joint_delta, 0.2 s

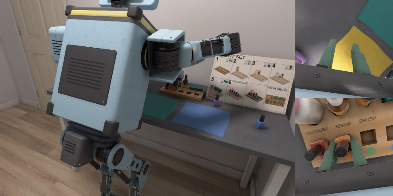R joints -55 137 63 126 64 -68 90, 449 -176 849, 29 1 -96, 0 -100 -1, 26. L joints 114 53 -76 140 90 -77 22, 366 124 995, 16 -36 -92, -91 -41 0, 31. Torso joints 406. Base. Camera -608 -497 1314, 80 39 -45, 44 -90 1

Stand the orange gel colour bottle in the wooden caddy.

R495502496497493503503493 B500500500
